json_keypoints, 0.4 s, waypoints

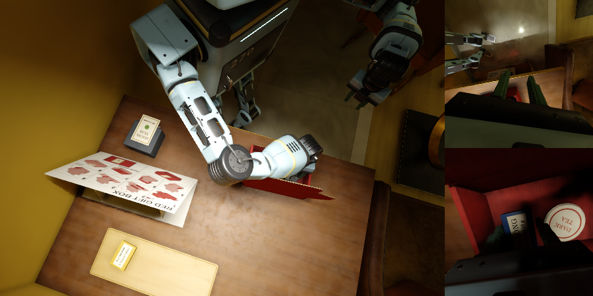R 456 -88 38, 13 -17 -98, -79 -61 0, 67. L 413 188 239, 1 0 -100, 99 13 1, 36. Base. Camera 441 -428 1074, -22 19 -96, 64 77 0
{"right": {"points": [441.0, -67.7, 155.0, 490.6, -60.9, 37.5, 421.6, -114.7, 37.8]}, "left": {"points": [412.3, 187.2, 358.7, 441.3, 191.2, 238.9, 385.5, 183.9, 238.4]}, "base": [0.0, 0.0, 0.000]}

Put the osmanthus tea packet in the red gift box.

{"right": {"points": [436.2, -71.4, 210.7, 491.3, -60.3, 93.2, 411.3, -122.7, 93.5]}, "left": {"points": [412.3, 187.2, 358.5, 441.2, 191.2, 238.7, 385.5, 183.9, 238.2]}, "base": [0.0, 0.2, 0.000]}
